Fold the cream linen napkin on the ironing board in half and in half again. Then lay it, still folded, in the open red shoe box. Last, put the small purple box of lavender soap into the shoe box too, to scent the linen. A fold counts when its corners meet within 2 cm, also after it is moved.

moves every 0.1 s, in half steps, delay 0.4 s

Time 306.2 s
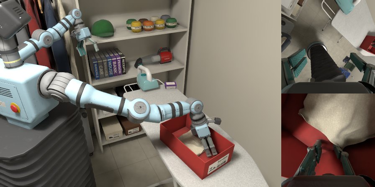C531 R574679425538591483509515598040e495621419 L421611558528594479580465452120e371577525

R505486482
R505488479500500498500
R506490473
R508494471500500498500
R505496482
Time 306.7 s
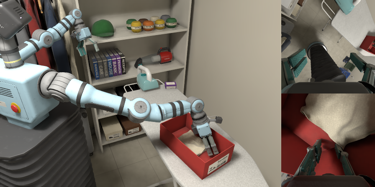C531 R575677424539591483509515599041e495620418 L421611558528594479580465452120e371577525

hold
hold
hold
R500500500502504498500
R500500500507510497497
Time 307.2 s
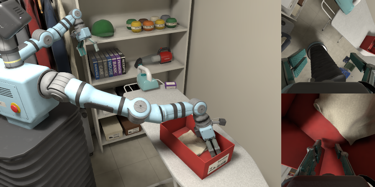C531 R577675418540590484509514599041e495617415 L421611558528594479580465452120e371577525

R498498498510516498500
R498498498514520498496
R498496498519524497500
R496496497519528495500
R496498497519530497500
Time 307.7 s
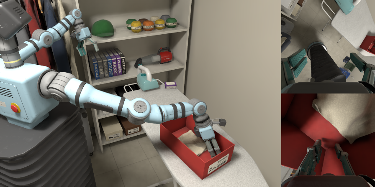C531 R577675418540590484512512599041e495617414 L421611558528594479580465452120e371577525

R498500498521528497500
R499502496523528497500
R499504496522528499500
R499504496522526501500
R498506498522526501500
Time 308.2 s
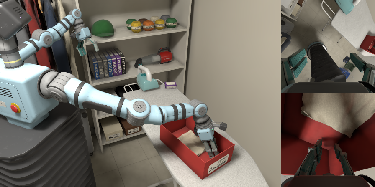C531 R576675417540591489535496593037e495616411 L421611558528594479580465452120e371577525

R500504498520526501500
R500504498516522500500
R500502498512516502500
R498502498506510501500
hold
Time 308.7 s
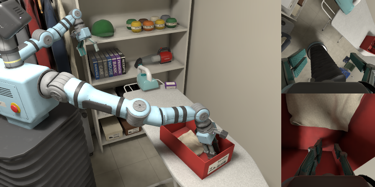C531 R576676416539592499560476576037e495615409 L421611558528594479580465452120e371577525

R498500500500500500500
R500498500
hold
hold
R494498497498504502510
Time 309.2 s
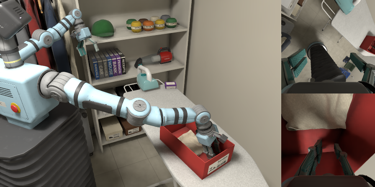C531 R576677416538592502568471567037e495615409 L421611558528594479580465452120e371577525

R489498492497506504519
R487498490495504503500
R491498493496504501500
R494500497
hold
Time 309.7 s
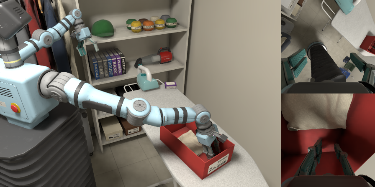C531 R576676415537593500569472567043e495615409 L421611558528594479580465452120e371577525

R498498500
hold
hold
R498500500500500502514
hold
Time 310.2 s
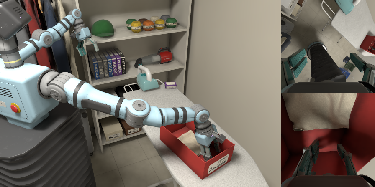C531 R574676414536593498571474566056e495614407 L421611558528594479580465452120e371577525

R500500500500500500500
hold
hold
hold
hold
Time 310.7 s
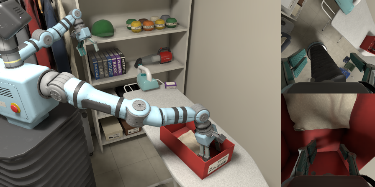C531 R574676414536593497571475566070e495614407 L421611558528594479580465452120e371577525

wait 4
R499496504498496502497
R499492506494488501489
R499490510490482502500
R500488514487476504492
R500486516485472506500
R500486516485470506493
